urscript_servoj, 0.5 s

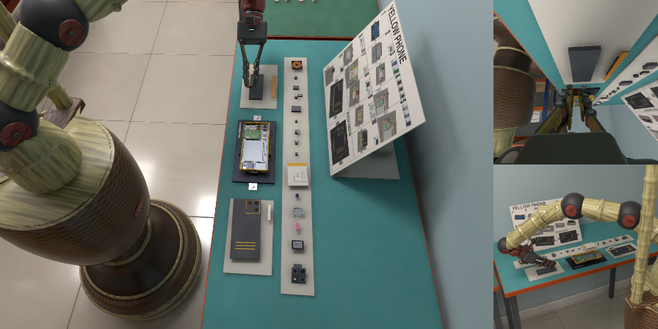R joints -59 60 15 55 -29 95 -28, 451 447 57, 10 -79 -61, 99 12 1, 11. Torso joints 178. Base. Camera 612 -294 835, -13 49 -86, 98 19 -3
servoj([-1.0368, 1.0395, 0.2541, 0.9657, -0.5129, 1.6610, -0.4853])
rq_move(234)
set_torso([0.178])
set_base([0.000, 0.000, 0.0000])

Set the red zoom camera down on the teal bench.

servoj([-1.0394, 1.0666, 0.2522, 0.9473, -0.5135, 1.6652, -0.4856])
rq_move(241)
set_base([0.000, 0.000, 0.0002])
